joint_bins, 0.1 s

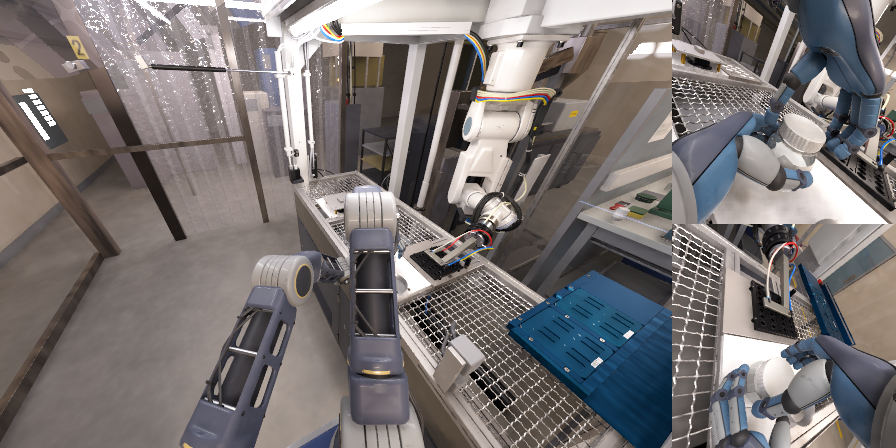R joints 24 45 -6 76 -33 73 119, 642 -489 101, 0 0 -100, -71 -71 0, 68, tips 13 -1 104, 18 80 106, 3 79 105, -10 80 102. L joints -36 66 15 72 126 38 -76, 641 -485 63, -41 -87 -26, -91 42 0, 57, tips 13 -5 104, 18 -75 105, 3 -76 105, -11 -74 102. Torso joints 552. Camera 143 -38 659, 75 -35 -56, -42 -91 0

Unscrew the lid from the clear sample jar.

128 128 128 128 128 128 128 199 128 132 128 128 125 128 128 124 128 128 124 128 128 128 128 128 128 128 128 133 129 117 124 128 134 126 128 131 127 129 129 128 128
